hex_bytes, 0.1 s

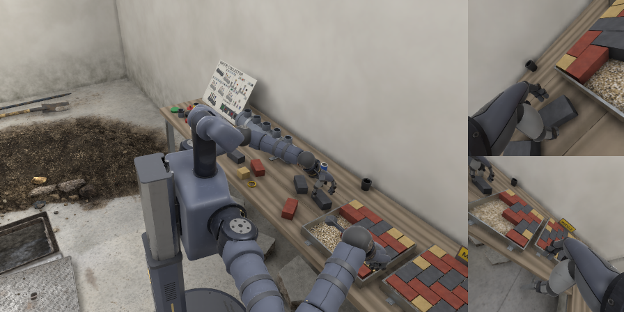R 398 863 687, 0 100 1, 83 0 55, 55, tips 15 12 125, 24 82 125, 6 81 126, -10 40 66, -22 39 60. L 419 1037 1232, 0 100 0, -94 0 -34, 65, tips 15 -7 124, 24 -87 125, 6 -87 125, -10 -40 66, -22 -39 59. Base. Camera 1875, 1 56 83, 100 -2 0

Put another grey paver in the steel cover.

8008008008008008006E48008008008008008008008008008008008008008008007FF7FD85380080080082E8007A6800800866800800866800800800800800800800800800800
